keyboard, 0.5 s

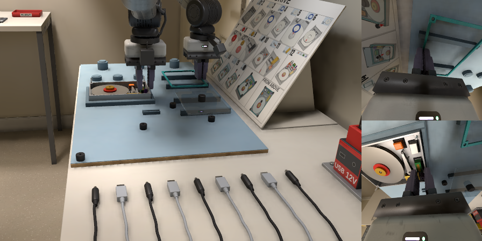R -79 294 905, -1 100 0, 98 1 20, 15. L 67 310 1051, 0 100 0, -97 0 -23, 3. Base. Camera 347, 1 40 92, 100 -3 0

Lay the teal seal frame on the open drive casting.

R> r1 s1 x15 L> x3
